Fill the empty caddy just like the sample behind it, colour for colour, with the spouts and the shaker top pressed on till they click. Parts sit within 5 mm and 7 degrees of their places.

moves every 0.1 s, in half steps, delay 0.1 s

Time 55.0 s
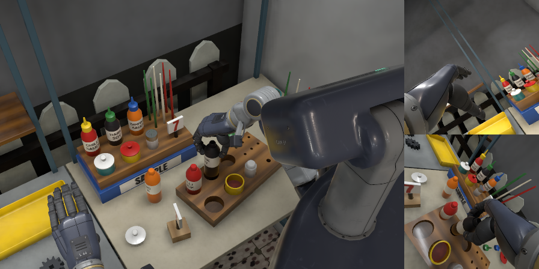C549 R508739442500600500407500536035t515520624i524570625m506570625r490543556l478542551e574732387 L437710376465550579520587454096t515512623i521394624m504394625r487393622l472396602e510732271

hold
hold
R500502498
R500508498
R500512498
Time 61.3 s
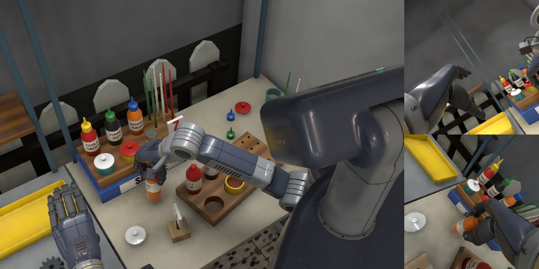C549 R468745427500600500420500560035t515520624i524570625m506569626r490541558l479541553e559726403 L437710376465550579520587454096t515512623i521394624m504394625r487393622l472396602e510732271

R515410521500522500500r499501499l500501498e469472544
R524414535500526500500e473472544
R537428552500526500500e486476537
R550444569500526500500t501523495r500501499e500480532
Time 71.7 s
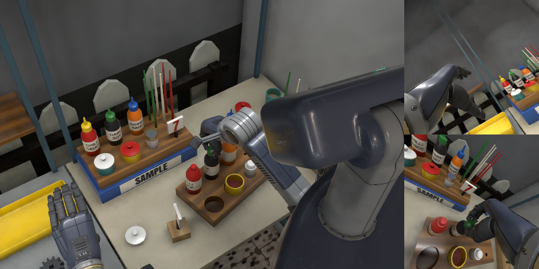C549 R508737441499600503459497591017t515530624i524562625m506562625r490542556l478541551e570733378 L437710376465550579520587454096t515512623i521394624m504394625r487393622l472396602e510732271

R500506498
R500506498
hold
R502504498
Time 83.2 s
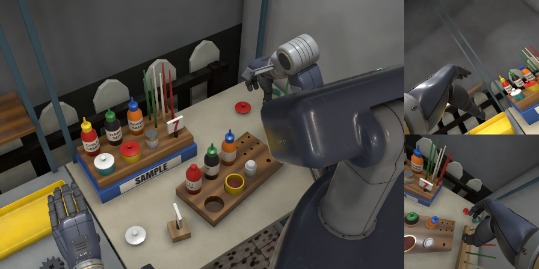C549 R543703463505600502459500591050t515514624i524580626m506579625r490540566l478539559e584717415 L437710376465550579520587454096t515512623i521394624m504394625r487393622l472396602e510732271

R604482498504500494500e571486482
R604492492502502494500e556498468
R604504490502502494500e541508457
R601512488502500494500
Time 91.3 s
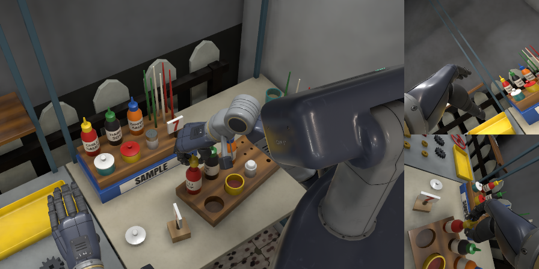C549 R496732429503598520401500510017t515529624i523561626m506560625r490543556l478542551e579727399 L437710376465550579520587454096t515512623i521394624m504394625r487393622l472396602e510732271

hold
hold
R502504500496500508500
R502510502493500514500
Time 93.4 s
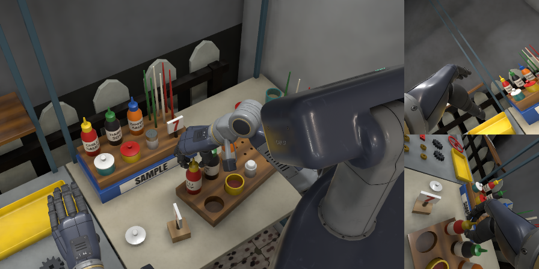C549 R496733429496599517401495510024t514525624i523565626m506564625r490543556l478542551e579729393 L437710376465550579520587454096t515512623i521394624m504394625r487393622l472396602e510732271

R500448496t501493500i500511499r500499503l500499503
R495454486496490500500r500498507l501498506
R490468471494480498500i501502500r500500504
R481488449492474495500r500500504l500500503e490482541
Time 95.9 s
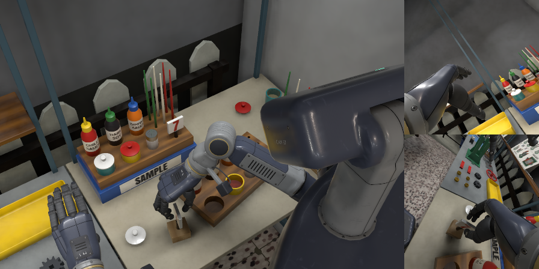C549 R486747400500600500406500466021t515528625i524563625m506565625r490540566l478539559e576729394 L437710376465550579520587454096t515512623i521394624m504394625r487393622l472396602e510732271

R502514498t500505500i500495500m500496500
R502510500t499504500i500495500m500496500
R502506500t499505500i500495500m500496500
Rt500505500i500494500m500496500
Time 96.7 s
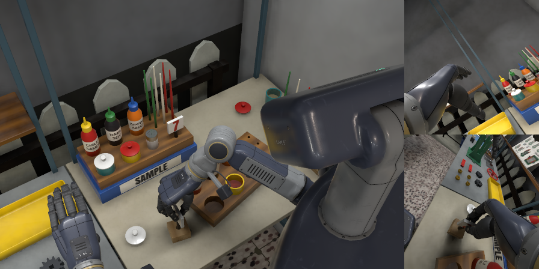C549 R486749400500600500406500466005t514535625i524554627m507556626r490540566l478539559e576730391 L437710376465550579520587454096t515512623i521394624m504394625r487393622l472396602e510732271

Rt502513495i498494497m499497497r500500498l501500498
R500496498t502520493i498491496m499495496r500500497
R500480498t502519493i497490496m499493496l501500497
R502460498r500500497
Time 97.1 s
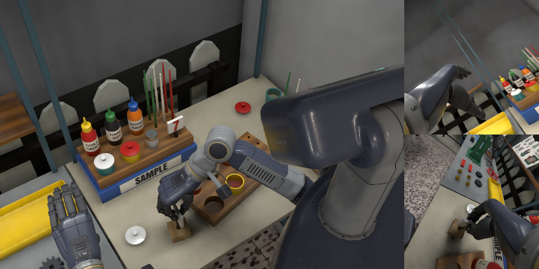C549 R486748400500600500406500466003t514537624i524554625m506557625r490540564l479539557e576730393 L437710376465550579520587454096t515512623i521394624m504394625r487393622l472396602e510732271

R504444502500502500500r500500497l501500498
R510436505500506500500l500500498e493480553
R523438519500516500500m500493497r500500497l500500498
R540448534498526500500
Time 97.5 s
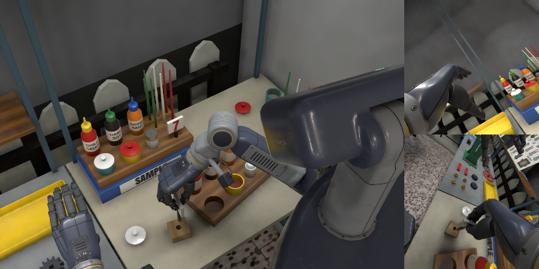C549 R488735402500600500404500472003t514537624i523554626m506556625r490540561l479540555e575727402 L437710376465550579520587454096t515512623i521394624m504394625r487393622l472396602e510732271

R561460550498532500500r500501497l500501498
R576468561500536500500
R582472567500538500500
R585476571500536498500t503517494r500501498l500501498
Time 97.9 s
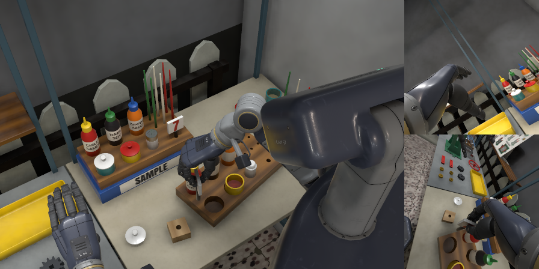C549 R503727415499600499400499498003t514537624i523554626m506556625r490541558l478541553e580728395 L437710376465550579520587454096t515512623i521394624m504394625r487393622l472396602e510732271

R585480571500536498500e527498486
R585482571500538498500
R587486571500538498500
R586492569502536498500r499501499
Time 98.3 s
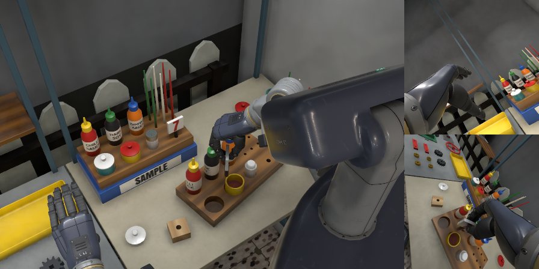C549 R521724431499600499403499526003t514537624i523554626m506556625r490542556l478541551e585728391 L437710376465550579520587454096t515512623i521394624m504394625r487393622l472396602e510732271

R586500569502536498500
R584508569500538498500
R582522567500538500500e481510477
R576538561502536500500e458518469
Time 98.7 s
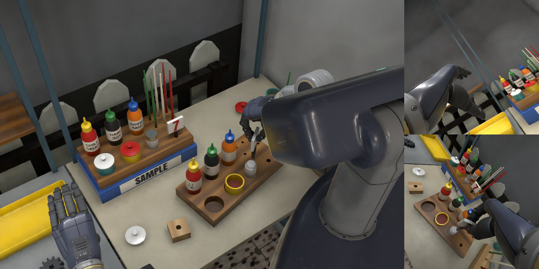C549 R540726446499600499415500552003t514537624i523554626m506556625r489542556l478541551e585729387 L437710376465550579520587454096t515512623i521394624m504394625r487393622l472396602e510732271

R557552547500534498500e447518459
R540558532500530498500e447514455
R523554515502520498500e457512457
R510542503502510498500
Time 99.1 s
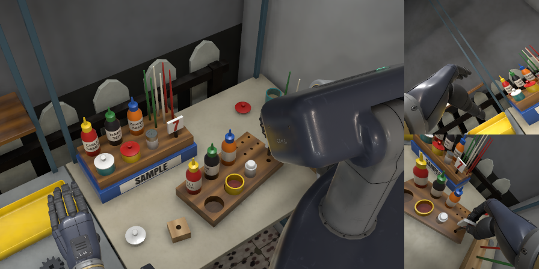C549 R549737454499600499428500569003t514537624i523554626m506556625r489542556l478541551e575733378 L437710376465550579520587454096t515512623i521394624m504394625r487393622l472396602e510732271

R502522500
hold
R500500498
hold
hold
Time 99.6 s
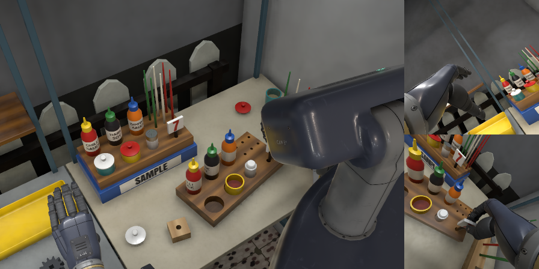C549 R550741454500600499429500570003t514537624i523554626m506556625r489542556l478541551e573733376 L437710376465550579520587454096t515512623i521394624m504394625r487393622l472396602e510732271

R500500498500508500500
R500502500500516500500
R498504500500518500500
R498504500500518500500
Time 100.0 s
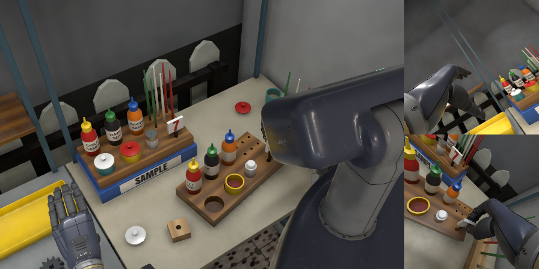C549 R549741454500600499435501576003t514537624i523554626m506556625r489542556l478541551e572733374 L437710376465550579520587454096t515512623i521394624m504394625r487393622l472396602e510732271

R500508498
R500514498500504500500
R502520498
R502524498
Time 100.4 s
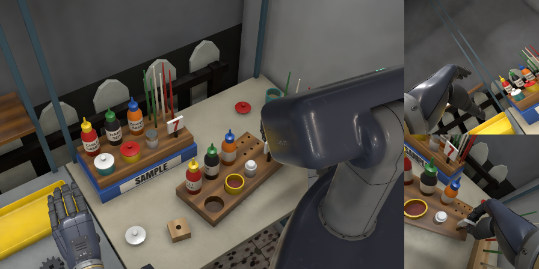C549 R549744454500600499439501580003t514537624i523554626m506556625r489542556l478541551e570734371 L437710376465550579520587454096t515512623i521394624m504394625r487393622l472396602e510732271

R502522498
R502520498
R502516498
R500510500502500500500
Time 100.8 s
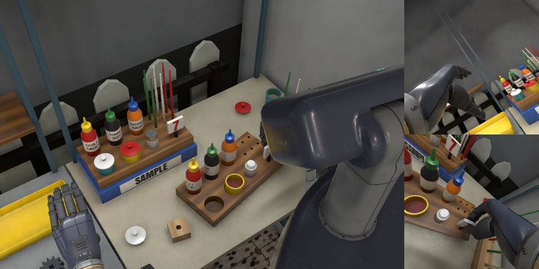C549 R549749454500600499439501580003t514537624i523554626m506556625r489542556l478541551e568734368 L437710376465550579520587454096t515512623i521394624m504394625r487393622l472396602e510732271

hold
hold
hold
R502498498t501509497i499495498m500496498
Rt500499500i500499500m500499500
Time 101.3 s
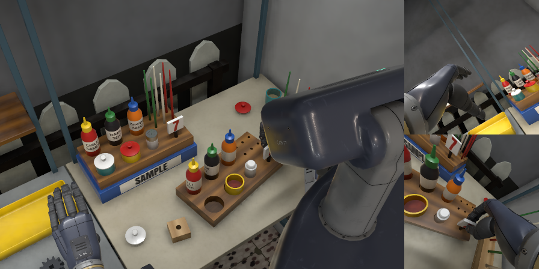C549 R549749454500600500439500580003t514537624i523554626m506556625r489542556l478541551e567734368 L437710376465550579520587454096t515512623i521394624m504394625r487393622l472396602e510732271

R502496498t500498500i500502500m500502500
R500492498t500498500i500503500m500503500
R500482500t500497500i500504500m500504500
R502472498t500493500i500510500m500508500r500499502l500499501
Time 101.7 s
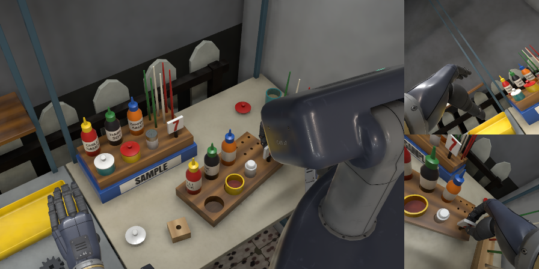C549 R549748454500600500439500580009t514534624i523557626m506559625r489542556l478541551e568734369 L437710376465550579520587454096t515512623i521394624m504394625r487393622l472396602e510732271

R502468498t501493500i500510500r501497503l501497503
R502470498r500498506l501498505
R500482500r500499504
Rr500500503
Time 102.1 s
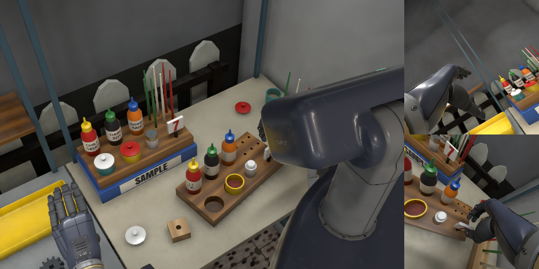C549 R549742454500600500440500580024t515527624i523566626m506566625r490540561l479539555e570733372 L437710376465550579520587454096t515512623i521394624m504394625r487393622l472396602e510732271

Rr500500502l500501503
Rr500500502l500500504
R502498498r500500502l500500501
Rt500496501i500505501m500497498
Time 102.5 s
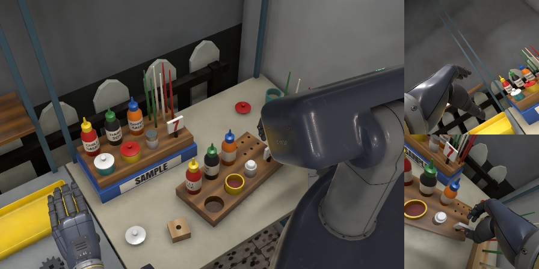C549 R549742454500600500439500580024t515527624i523567626m506566625r490540564l478539559e570733373 L437710376465550579520587454096t515512623i521394624m504394625r487393622l472396602e510732271

Rt500484502i498518502m499484486r500500502
Rt500471501i495531500m499479470l501500500
Rt500466498i495532497m499482459l501500501
Rt500475497i494522496m501493465l500500502
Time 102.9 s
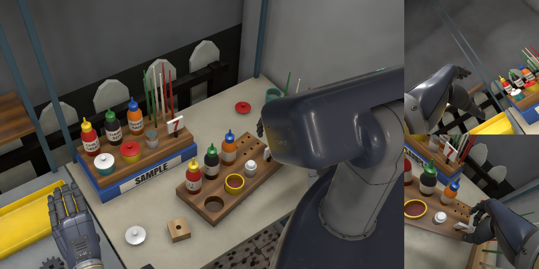C549 R549742455500600500439500580054t515501626i520595627m505545595r490540565l479539558e570733373 L437710376465550579520587454096t515512623i521394624m504394625r487393622l472396602e510732271

Ri496510497m501498482r500500501l500500502
Ri497503499m501499494
Rm500500497
hold
R502496498t501508501i500496501
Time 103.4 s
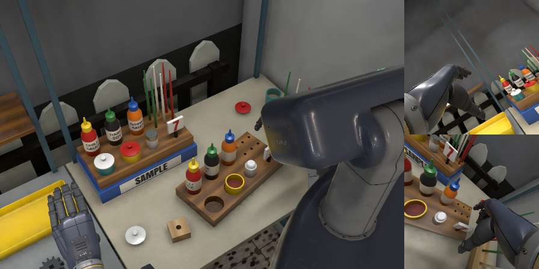C549 R549742455500600500439500580071t515488623i515606624m506543576r490540566l479539560e570733373 L437710376465550579520587454096t515512623i521394624m504394625r487393622l472396602e510732271

R510482497500508500500t501515501i500489502
R520466499500516502500t501515499i500489501
R536446500502526502500t500511495i500486496
R550432499502532502500t500511488i500488491
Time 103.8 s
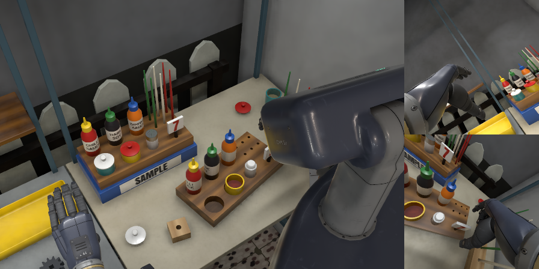C549 R552737455499600500446500584050t516503624i515594625m506544575r490540566l479539560e572733375 L437710376465550579520587454096t515512623i521394624m504394625r487393622l472396602e510732271

R566426500502534502500t500511484i500486483
R576426499502534502500t501510487i501489486
R582426499502536500500t501512492i501490491
R584428499502536500500t501510498i502490498
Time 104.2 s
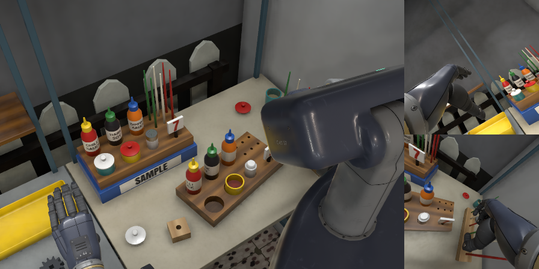C549 R567721455498600502470497595029t516517608i516577609m506544575r490540566l479539560e580731385 L437710376465550579520587454096t515512623i521394624m504394625r487393622l472396602e510732271

R584436501502534502500t500505499i501495499
R584448501502534502500t500503500i500495500
R578468501502534500500t500498500i500499500
R564490502502532500500t500499499i501496499m500500498r500501498l500500499
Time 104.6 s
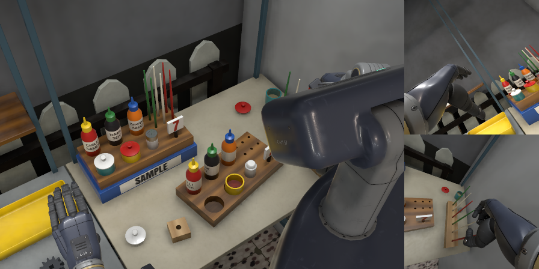C549 R585709456498600505496495600017t517524606i517569607m506544575r490540566l479539560e588727394 L437710376465550579520587454096t515512623i521394624m504394625r487393622l472396602e510732271

R542508499502522500500t500502500i500497500m500500499r500501500l501500500e486506493
R520518497502512500500t500504500e473510486
R506512498m500500501r500500501e481508489
Rt500501499i500497499
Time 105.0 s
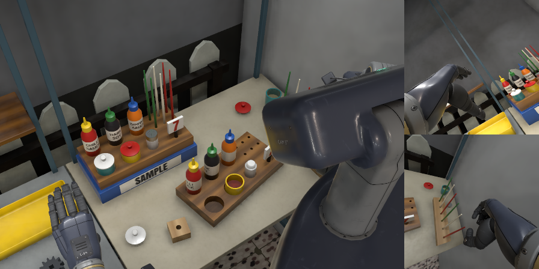C549 R593711456498600506511494599014t517526606i517566608m506544573r490541566l479539560e585728392 L437710376465550579520587454096t515512623i521394624m504394625r487393622l472396602e510732271

Rt500504498i501494498m500500498r500500497l500500498
Rt500500499i500499500m500500501r500499500l499500500
Rt501501501i500502501m500500501
Rr500500501l500500501
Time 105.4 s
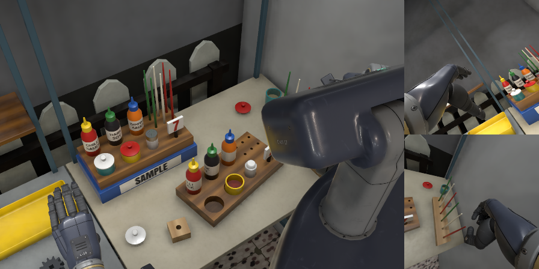C549 R593711456499600506510494599010t517528605i518563607m506543573r490540565l478539559e585728392 L437710376465550579520587454096t515512623i521394624m504394625r487393622l472396602e510732271

Rt500500501
hold
hold
R500510496500502500500
R498522494
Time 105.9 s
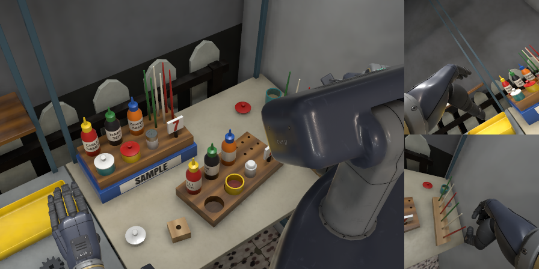C549 R593711456499600506511494599011t517528606i518566608m506543574r490540566l479539560e584729391 L437710376465550579520587454096t515512623i521394624m504394625r487393622l472396602e510732271

R498534494e462516468
R500540496e458516465
R500538498
R502528498
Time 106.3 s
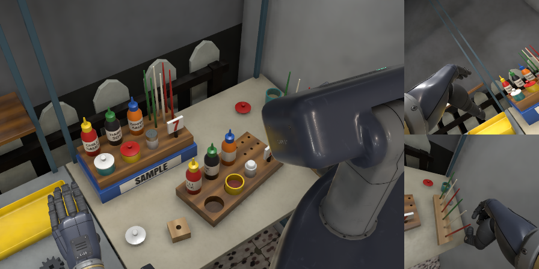C549 R592719455499600506511494599011t517528606i518566608m506543574r490540566l479539560e577732384 L437710376465550579520587454096t515512623i521394624m504394625r487393622l472396602e510732271

R502514498
hold
hold
Rt500504500i500496500
Rt500505500i500495500
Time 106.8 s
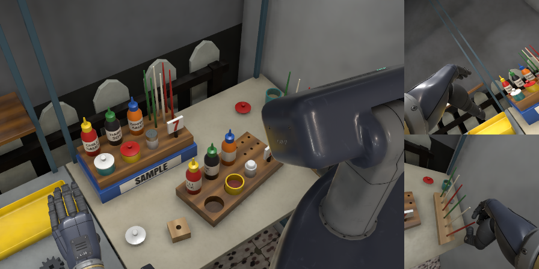C549 R592722456499600506511494599011t517529606i518565608m506543574r490540566l479539560e575732382 L437710376465550579520587454096t515512623i521394624m504394625r487393622l472396602e510732271

Ri500495500
Ri500495500
Ri500495500
Rt500501500i500495500
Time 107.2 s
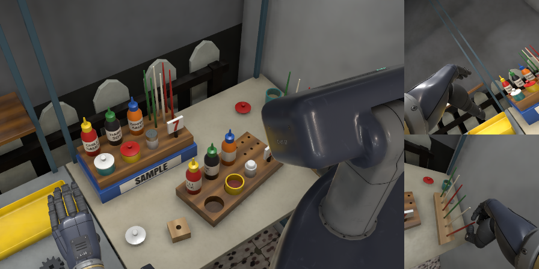C549 R592722456499600506511494599003t517533606i518559608m506543574r490540566l479539560e575732382 L437710376465550579520587454096t515512623i521394624m504394625r487393622l472396602e510732271

Rt500502500i501495500
Rt500503500i501495500
Rt500503500i501495499
Rt500503500i500496499
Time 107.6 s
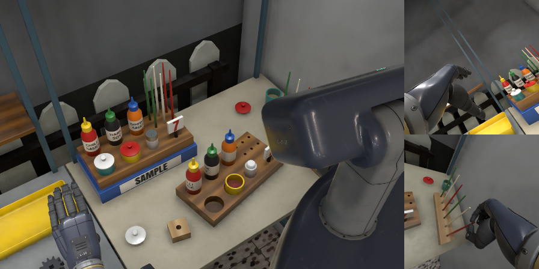C549 R592722456499600506511494599000t517536607i519554608m506543574r490540566l479539560e575732382 L437710376465550579520587454096t515512623i521394624m504394625r487393622l472396602e510732271

Rt500503500
Rt500500499
Rt501502498i501496498m500500498r500500498l500500498
Rt501503497i501495497m500500497r500500497l501500497
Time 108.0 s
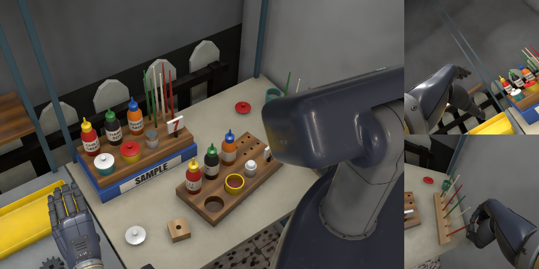C549 R592722456499600506511494599000t517536606i519552608m506543574r490540565l479539559e575732382 L437710376465550579520587454096t515512623i521394624m504394625r487393622l472396602e510732271

Rt501505497i501495497m500500497
Rm500500497r500500497l501501497
Rt500505498m500500497r500500497
Rt500503499i501497499m500500497l500500498
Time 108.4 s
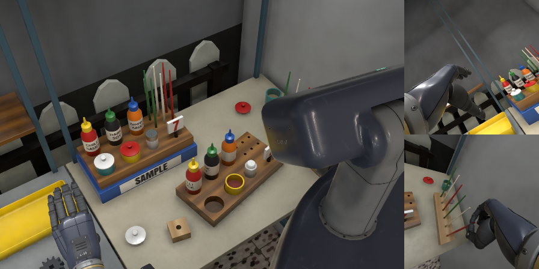C549 R592722456499600506511494599000t518537606i519552608m506543570r490540561l479540555e575732382 L437710376465550579520587454096t515512623i521394624m504394625r487393622l472396602e510732271

Rt500502499m500500497r500501497l500500498
Rr500501498
Rm500501499
Rr499501500l501499500
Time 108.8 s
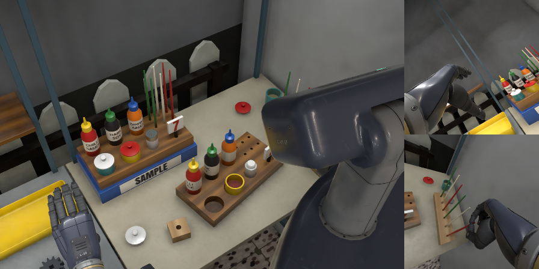C549 R592722456499600506511494599000t517536606i520551608m506544567r490541559l479540554e575732382 L437710376465550579520587454096t515512623i521394624m504394625r487393622l472396602e510732271

Ri500498499
hold
Rl501499500
hold
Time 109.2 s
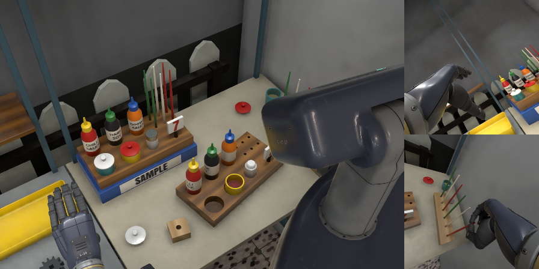C549 R592722456499600506511494599000t517536606i520551608m506544567r490541559l479539554e575732382 L437710376465550579520587454096t515512623i521394624m504394625r487393622l472396602e510732271

hold
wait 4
R502482498
R502464498
R502452498
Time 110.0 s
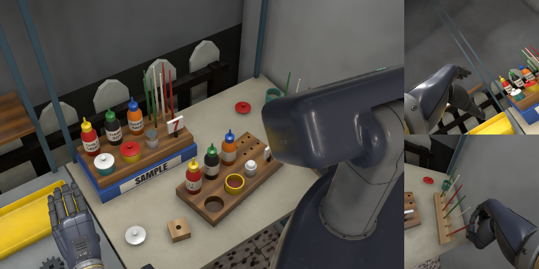C549 R592719456499600506511494599000t517536606i520551608m506544567r490542559l479538554e578731386 L437710376465550579520587454096t515512623i521394624m504394625r487393622l472396602e510732271

R502450500
R494458500
R480468503
R456472509502496500500
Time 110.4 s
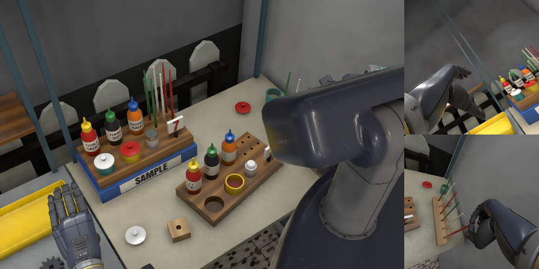C549 R591710456499600506511494599000t517536606i520551608m506544567r490542559l479538554e582728395 L437710376465550579520587454096t515512623i521394624m504394625r487393622l472396602e510732271

R435476516502494500500
R417478521502490500500
R407478526502486500500e494486540
R404480528502484500500e493482543
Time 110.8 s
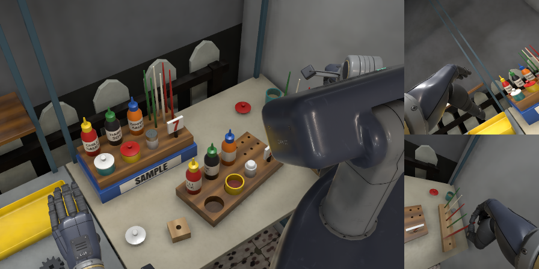C549 R576705460499600508505493600000t517536606i520551608m506544567r490542559l479538554e581725402 L437710376465550579520587454096t515512623i521394624m504394625r487393622l472396602e510732271

R404482530502486500500
R406484528502486500500
R411486525504484500500
R427492521504484500500
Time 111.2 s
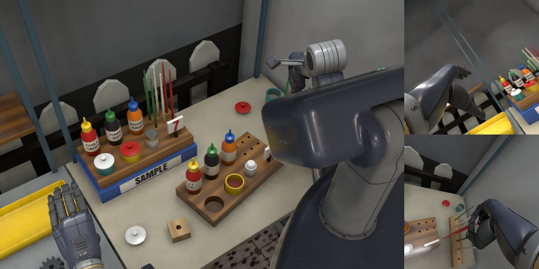C549 R555702467499600508494492599000t517536606i520551608m506544567r490542559l479538554e577721411 L437710376465550579520587454096t515512623i521394624m504394625r487393622l472396602e510732271

R445498515504486502500
R466508508502490502500
R486514503
R498510498502498500500
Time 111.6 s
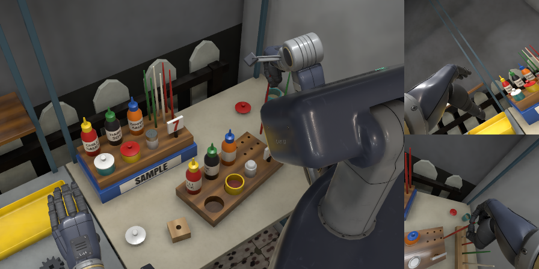C549 R544702471498600510485490598000t517536606i520551608m506544567r490542559l479538554e574721412 L437710376465550579520587454096t515512623i521394624m504394625r487393622l472396602e510732271

R500502498
hold
hold
hold
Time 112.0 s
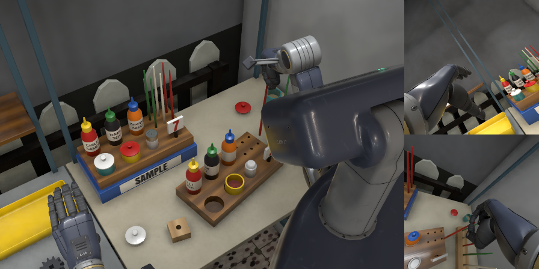C549 R544703471498599511485489598000t517536606i520551608m506544567r490542559l479538554e574722411 L437710376465550579520587454096t515512623i521394624m504394625r487393622l472396602e510732271

hold
hold
R502508500
R502520504
R502532506
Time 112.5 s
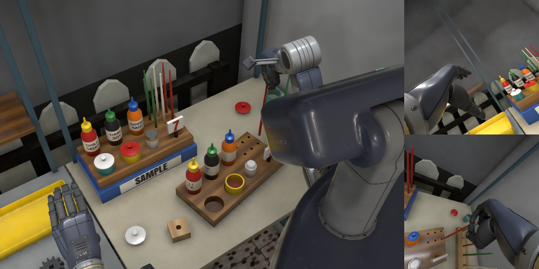C549 R544705471498599511485489598000t517536606i520551608m506544567r490542559l479538554e574723409 L437710376465550579520587454096t515512623i521394624m504394625r487393622l472396602e510732271

R500536504
R500534502
R502528498
R502524498
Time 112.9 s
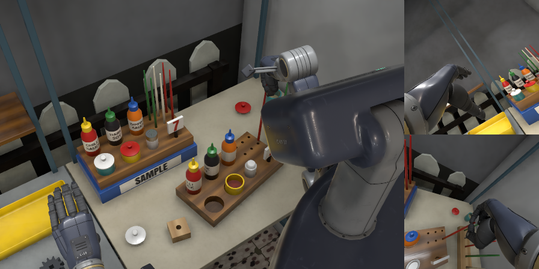C549 R544712473498599510485490598000t517536606i520551608m506544567r490542559l479538554e574726402 L437710376465550579520587454096t515512623i521394624m504394625r487393622l472396602e510732271

R502520498
hold
hold
R500498498
